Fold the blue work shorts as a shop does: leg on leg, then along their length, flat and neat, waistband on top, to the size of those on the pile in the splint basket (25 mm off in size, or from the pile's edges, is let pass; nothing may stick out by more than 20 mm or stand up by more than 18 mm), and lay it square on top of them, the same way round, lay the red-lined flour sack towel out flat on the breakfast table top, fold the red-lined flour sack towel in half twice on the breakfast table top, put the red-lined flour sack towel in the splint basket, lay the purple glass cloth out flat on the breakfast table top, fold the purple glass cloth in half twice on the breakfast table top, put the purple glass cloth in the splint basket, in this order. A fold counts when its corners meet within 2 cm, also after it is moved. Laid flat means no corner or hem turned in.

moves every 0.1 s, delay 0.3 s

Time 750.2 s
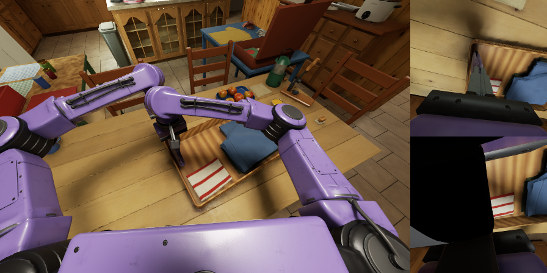C555 R469614323497600505587500550006e553573316 L457614345503600496587500550003e393562292

R502525499e503518498 L502525499500499500500
R503524499500499500500e504520497 L502524499
R504524501500499501500 L504524500500499500500
R506523503 L505523502500499501500
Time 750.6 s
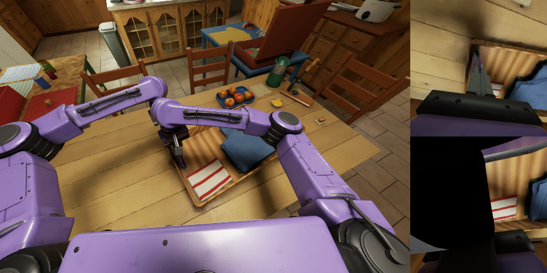C555 R470624323497600504586500551006e554579315 L457624345502600495586500551003e393567292

R509522505499499502500 L509522505499499502500
R512520506499499502500 L512520507499500503500
R515518507498499503500 L515517508499500502500
R516516508e519516495 L516516508499500502500e519510511
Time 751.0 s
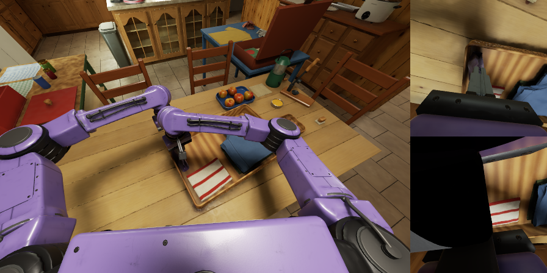C555 R472632323496600504586501552006e557586314 L459632345502600495586501552003e394570293

R517516509499500502500 L516515509499500502500
R517515509499500502500 L517515509499500502500
R517515510499500502500 L517515510
R518515509499500502500 L517515509499500502500
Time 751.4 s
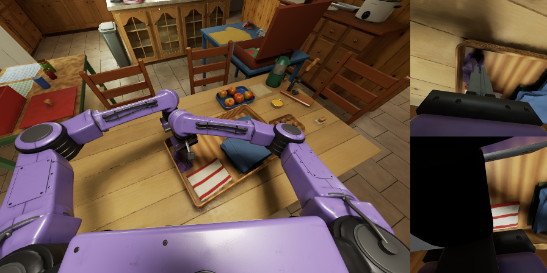C555 R476638326494600502585504552006e562591313 L463638347499600493586504552003e400573297

R517515509499500502500e516512493 L517515509
R517515509e515512493 L517515509499500502500
R517515510499500501500e515512492 L517515509
R517515509499500501500 L517515510500500502500
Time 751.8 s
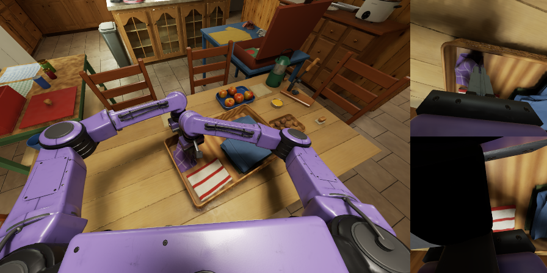C555 R483644329491600501585507552006e569595311 L469643351497600491586507551003e407576301

R517515509499500502500 L516515510500500502500
R516516509499500502500 L516516509
R516517509 L516517508499500501500
R515517509499500501500 L515516508500500501500
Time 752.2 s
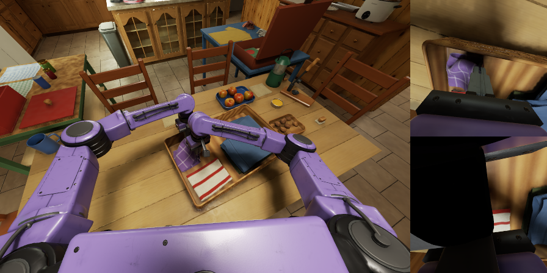C555 R488649333489599500585509552006e574599309 L475649355495599490585509551003e416579304

R512514506e509508493 L512513507500500501500e521511503
R509510504 L509509505
R505505502 L505505502
L502502501
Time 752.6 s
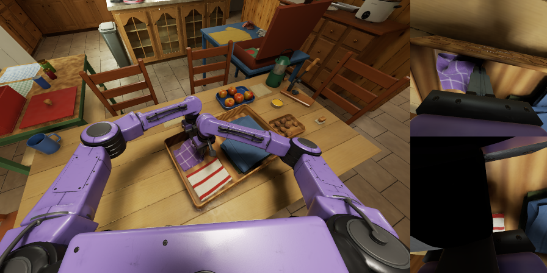C555 R493654335488599499585511552006e578601306 L480654357493599489585511551003e425582306

hold
hold
hold
hold
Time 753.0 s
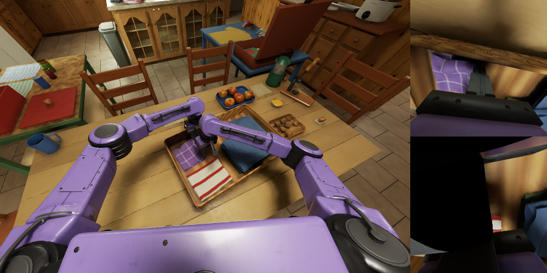C555 R496656337487599498585512552006e580603305 L483656359493599490585511551003e429584306

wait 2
Le502513497
L501500500e502525495
Le502535491
Le505541489
Le508533490
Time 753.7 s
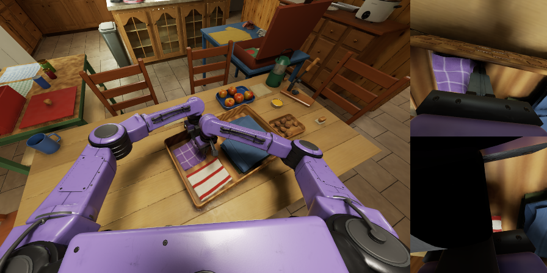C555 R496656337487599498585512552006e580603305 L483656359493599490585511551003e429584306

L500500500500500501500e512532488
Le515531487
Le517529486
Le519527486
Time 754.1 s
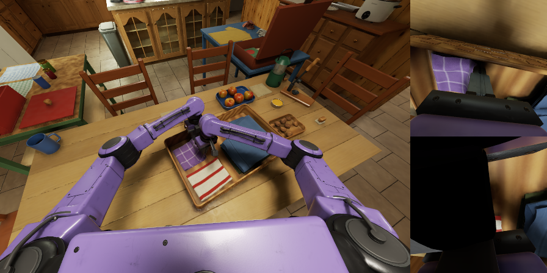C555 R496657337487599498585512552006e580603305 L483656359493599489585511551003e430595302

Le522525485
R500500500500499501500 Le524521486
R501501501499499503500 L501501500499499503500
R503503501497499505500 L502503501497499505500
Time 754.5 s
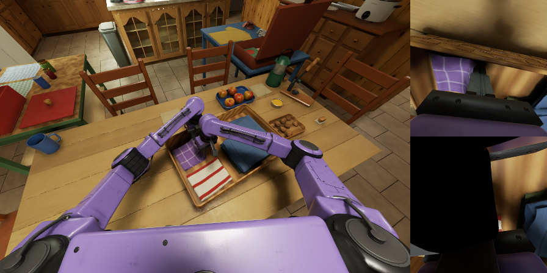C555 R496656337487599498585512552006e580603305 L483656359493599489585512551003e436606298

R504505502495498508500 L503504501495499508500
R505506503494498510500 L504505502494499510500e521475512
R505506504493497512500 L504506502493499512500e528466512
R506506502492497512500 L504506503493499512500
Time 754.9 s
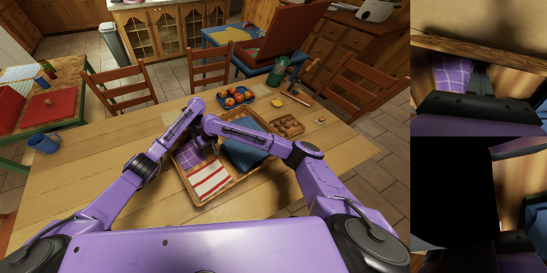C555 R496657337484599496584516552006e581603304 L483657359489599487584516551003e443610295

R505505502494498511500 L502504503495499510500
R503504501495499508500 L501502501497499508500
L499501499
L499500498499500502500e516488499
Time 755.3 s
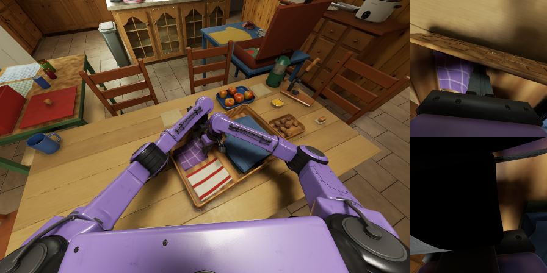C555 R498659338473595488579529553006e585606301 L484659359478595479581530550003e453599299

Le506496500
L499500500
hold
hold
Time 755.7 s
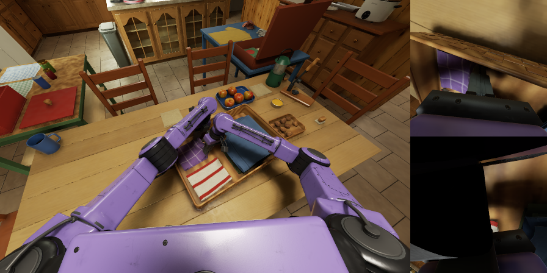C555 R498660338466593484577537552006e586607300 L484660359472593476579537549003e463591299

R500500500
hold
R500500500500500500530 L500500499500500500533
hold
R501499500
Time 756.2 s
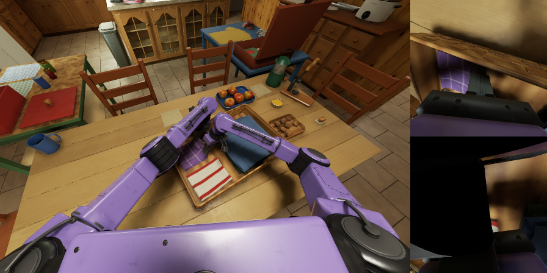C555 R498660338466593484577537552006e586607300 L484660359472593476579537549003e465590299

R502498501 L501499501
R503498502501500499500 L502499501501500498500e494506502
R504499502501500498500e500500499 L503499502e492506500
R504500502502500497500e499501500 L503500502502500497500
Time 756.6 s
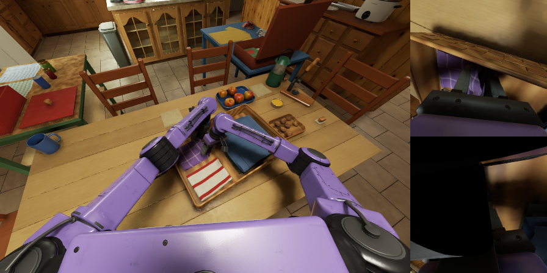C555 R498660338466593484577537552036e586607300 L484660359472593476579537549036e464590299

hold
L501500500
hold
hold
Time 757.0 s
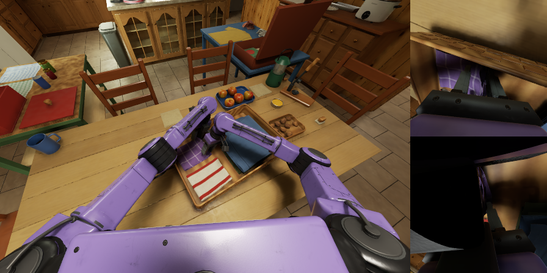C555 R500660339468593485577535553036e587607300 L485660360473594477580535550036e462592299

hold
hold
hold
R500500500500500500493 L500500500500500500493
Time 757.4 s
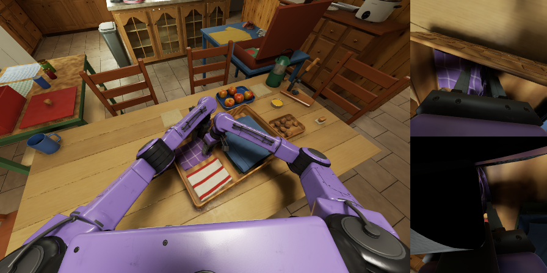C555 R500660339469594486578534553036e587607300 L486660360474594478580533550036e460593299

R500501498502500497500 L501501501502499497500
R500502498504500493500 L500502500504499493500
R501504498507500489500 L500505500507499489500e457532500
R503506501508501487500 L501507501508499487500e456527498
R506508502509501487500 L504509502508499487500e463517498
R509508503508501488500 L507509504507500487500
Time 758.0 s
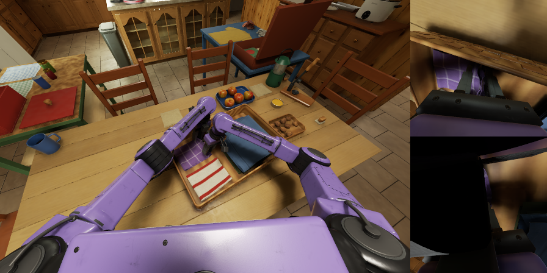C555 R500660339471595487579531554029e586606300 L486660360477595480580530551029e456597299

R510507504507501489500 L509507505507500488500
R510505506507501490500 L510505506507499490500
R510503507506501491500 L510503507506499491500
R511502507505500492500e497499502 L511501507505499492500
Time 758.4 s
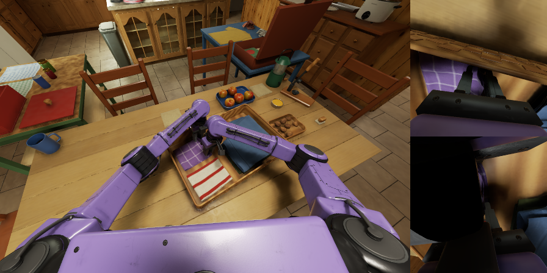C555 R502663339486599497583513555029e584605302 L487663361492599489583512554029e443604298

R511501506503500494500 L510502507503500494500
R510502506502500496500 L511502506502500496500
R509502505 L509502506
R508502505501500499500 L508502504501500499500
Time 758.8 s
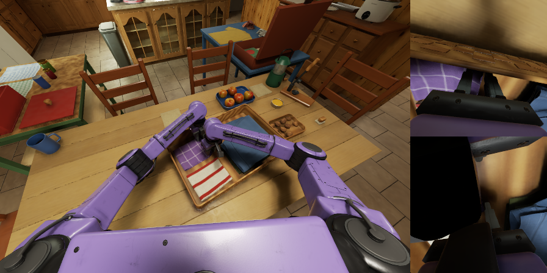C555 R506664342497600505584499555029e583603304 L491664363504600497584499555029e439607297

R506503504 L506502503
R504503502 L504503502
L502502502
R501502500
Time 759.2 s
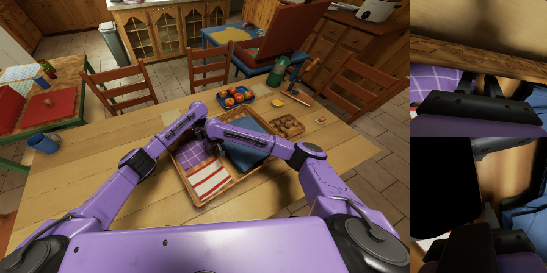C555 R508665343501600507584495555029e584603303 L493665365507600498583495555029e441606298

R500501500
L500501500
hold
hold
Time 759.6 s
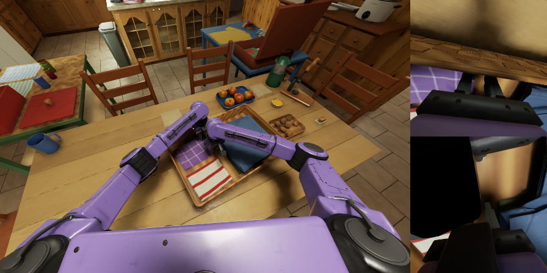C555 R510665344501600507584495555029e584603303 L495665366507600499583495555029e443605298

hold
R500498500 L500498500
R500495500 L500495500
R500492500 L500492500
R500490500 L500489500
R499489500e500497501 L499488499e498500500
R499488500e500498501 L499488499
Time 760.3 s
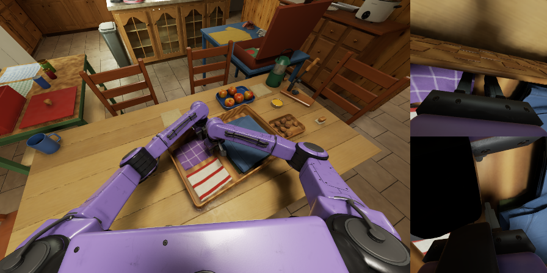C555 R510665344501600507584495555029e584603303 L495665366507600499583495555029e443605298

R498488499 L498489499
R498488499 L498489499
R498488499 L498488499e491494504
R498489499 L498489498e491493504
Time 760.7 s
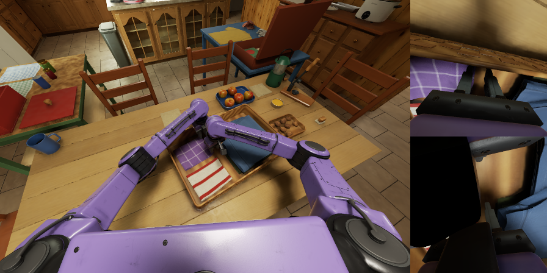C555 R510662344501600507584495555029e584602304 L495662366508600499584494555029e442605298

R498491498 L498491498
R499493499 L498493499
R499496499
hold
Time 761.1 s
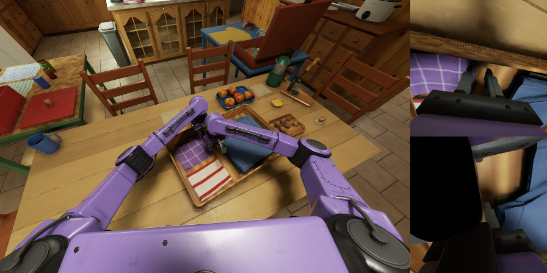C555 R509657344501600507584495555029e584600305 L494657365507600499583494555029e439603299

hold
hold
R500500499500496500492
R500500498499491500500
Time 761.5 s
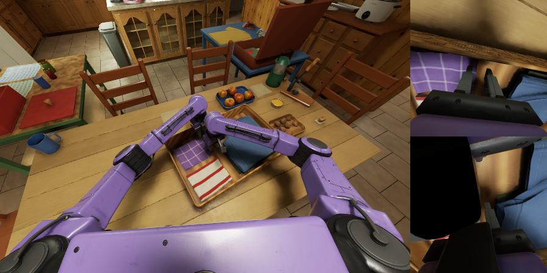C555 R508655343501600507584495555029e584599305 L494656365507600499583494555029e438603299

R501500497499484499492e501503498
R501501497498480499500
R501501497498478499495
R501502496498478500500
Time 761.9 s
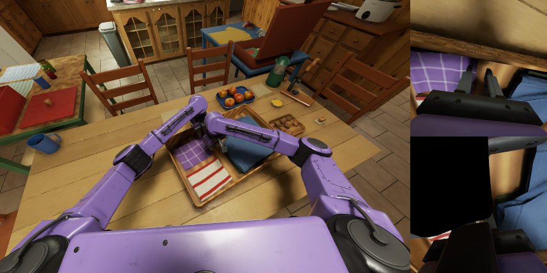C555 R508656343501600507581495558021e585599305 L494656365507600499583494555029e438603299

R501501496498478500497e502504498
R501502496498478500500e501506497
R501502496498478499500
R500502497498478499500
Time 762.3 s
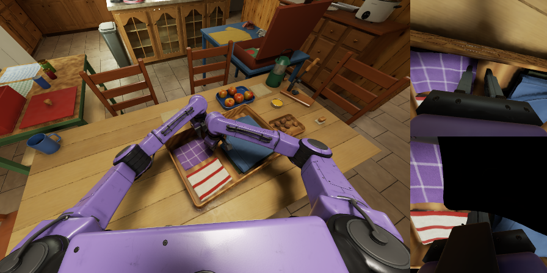C555 R509656342500600505562496579000e585600305 L494656365507600499583494555029e438603299

R500502497498477499500
R500501497498477500500e500503498
R501502497498478500500
R501502496499478500500
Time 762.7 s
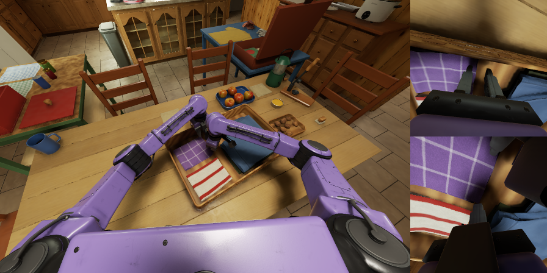C555 R509657341500600502538498592000e585601304 L494655365507600499583494555029e438603299

R501503496499478500500
R501502496500478500500e501504498
R501503497500478500500e500506497
R500503497500478500500
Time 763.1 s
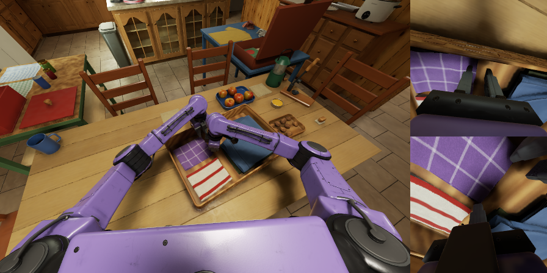C555 R509657340500600500512500599000e585602303 L494656365507600499583494555029e438603299

R500503498500477500500
R500504497500477500500e500504498
R500505497500477500500e500506497
R500506498500478500500e500507496
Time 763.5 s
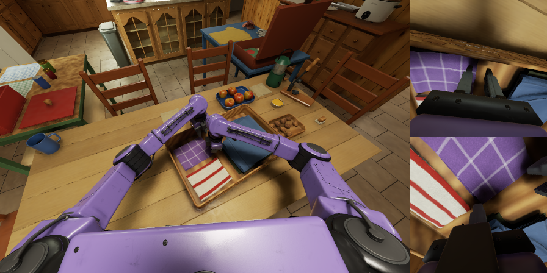C555 R510658338500600500485500599000e586603303 L494655365507600499583494555029e438603299

R500508498501478500500e499506497
R500510499501480500500e499506496
R500511498500484500500
R500509499500489500500
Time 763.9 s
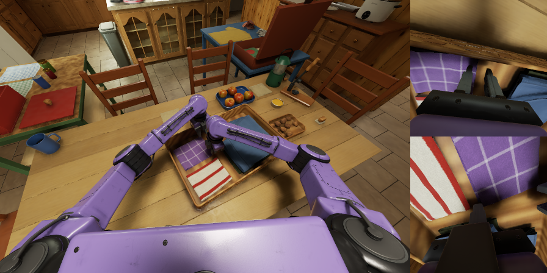C555 R510660338500600500458500591000e585605302 L494655365507600499583494555029e438603299

R500506500500494500500
hold
hold
hold
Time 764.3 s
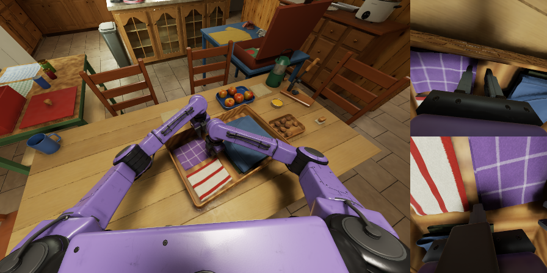C555 R510664337500600500442500581000e585607301 L494656365507600499583494555029e438603299

R500502500
R500504500
R500505499
R500505499
R500504500
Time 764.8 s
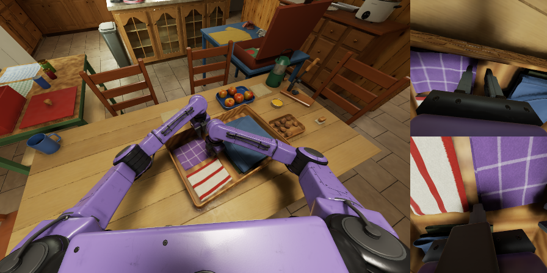C555 R510664337500600500441500581000e585607300 L494656365507600499583494555029e438603299

R500504500
hold
R499502500
R498501499
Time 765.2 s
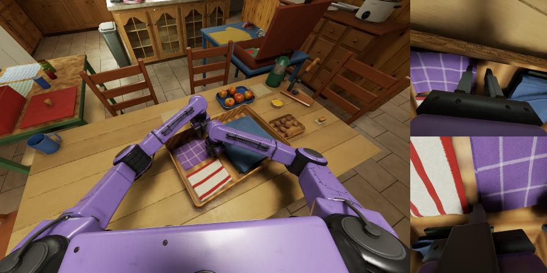C555 R510666337500600500441500581000e585608300 L494656365507600499583494555029e438603299

R497501498
R497501497
R496501497
R496501497
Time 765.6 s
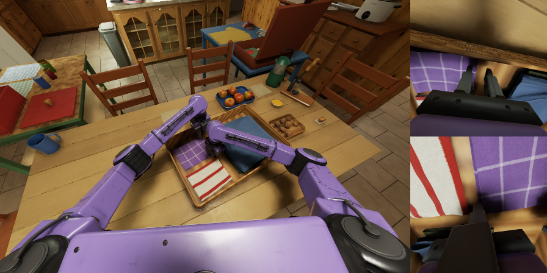C555 R509667337500600500441500581000e585608300 L494656365507600499583494555029e438603300

R496501497
R496501497
R496501497
R496501497e497504499
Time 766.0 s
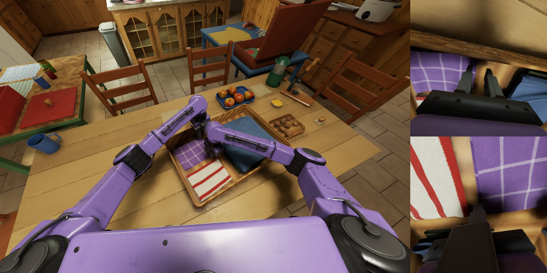C555 R508667336500600500441500581000e584608300 L494656365507600499583494555029e438603299

R497501497
R497501497
R496501497
R496501497
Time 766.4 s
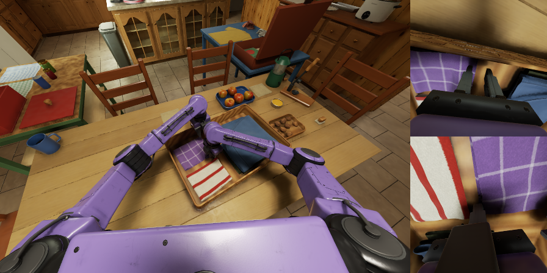C555 R507667336500600500441500581000e583608301 L494656365507600499583494555029e438603299

R496501497
R496501497
hold
R497501498
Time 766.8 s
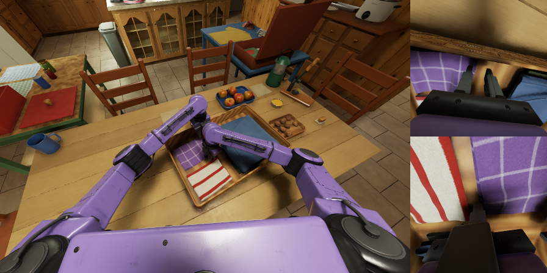C555 R506666335500600500441500581000e583609301 L494655365507600499583494555029e438603300

hold
hold
hold
R501501501
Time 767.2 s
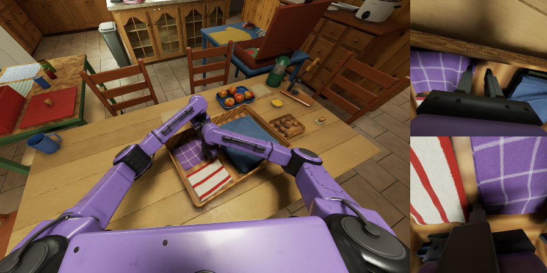C555 R505666334500600500441500581000e582609301 L494655365507600499583494555029e438603300

R503501502
R504501503
R506501503
R506501504
R507501504
R506501505
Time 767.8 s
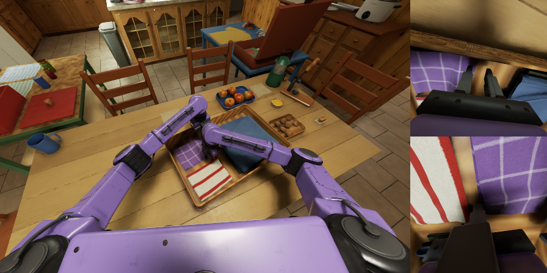C555 R505666334500600500441500581000e582609301 L494655365507600499583494555029e438603300

R507501504
R506501504
R506501504e502503497
R505501504e501503498
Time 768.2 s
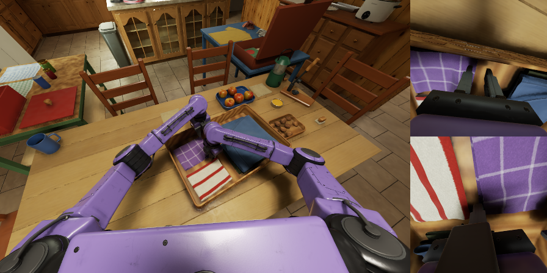C555 R507666336500600500441500581000e584608301 L494655365507600499583494555029e438603300

R504501503
R503499502
R502497500
R503493499
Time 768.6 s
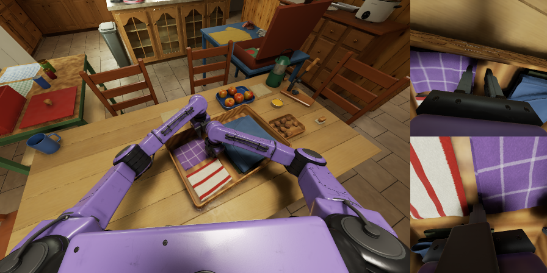C555 R509666337500600500441500581000e585608300 L494655365507600499583494555029e438603300

R504490498
R506488497
R507488497
R507489497
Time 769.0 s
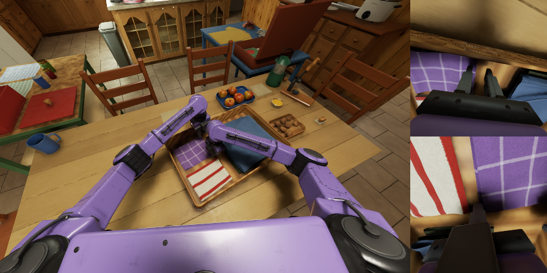C555 R510665337500600500441500581000e585608300 L494655365507600499583494555029e438603299

R506490498
R504494498
hold
hold
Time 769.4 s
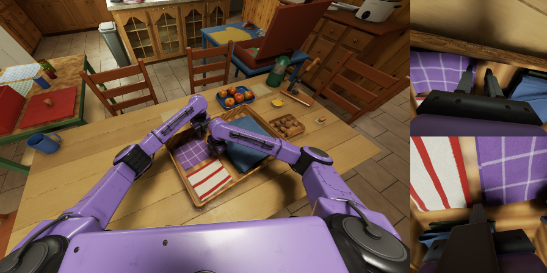C555 R512661336500600500441500581000e588605300 L494655365507600499583494555029e438603299

R500500500
hold
R500500500500501500540 L499499500
R499499500500504500540e499502499 L497496499
R499498501500509500540e499502499 L493492498
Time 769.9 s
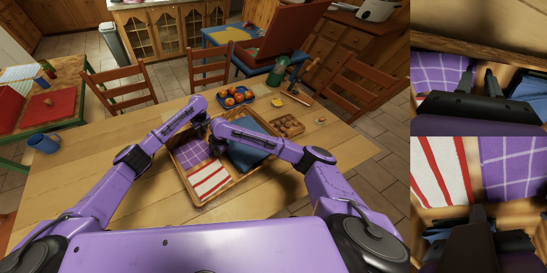C555 R513660336500600500441500581000e589604300 L494655365507600499583494555029e438603299

R498497501499515501530 L490487497
R498497502499519501500 L486484495
R498496502499521501500 L486483495
R498497502499521501500e499498502 L485483494
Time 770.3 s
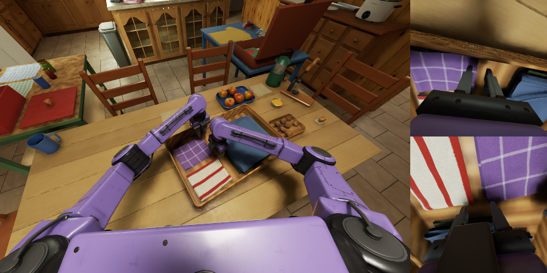C555 R513660336500600500444500583053e589605300 L493654365507600499584494555029e437603299

R497497502499522501500 L485484494
R497498502499522501500 L485485493
R496498502499522501500e497499502 L485487492e484501497
R496499502499521501500e497500501 L485488492
